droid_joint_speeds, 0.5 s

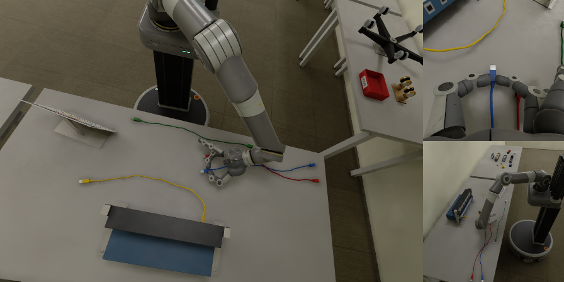R joints -28 73 29 72 147 -105 90, 573 264 41, 18 -71 -68, -94 -33 10, 6, tips 0 -17 158, 30 126 156, 0 13 160, -30 122 160. Torso joints 768. Base. Camera 801 164 820, -42 12 -90, -11 98 18

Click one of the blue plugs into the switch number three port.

[0.46, -0.43, 0.10, 0.75, -0.89, 0.57, -0.48, 1.00, 0.000, 0.000, 0.000, 0.000, 0.000, 0.000, 0.000, 0.000, 0.000, 0.000, 0.000, 0.000, 0.000, 0.000, 0.000, 0.000]
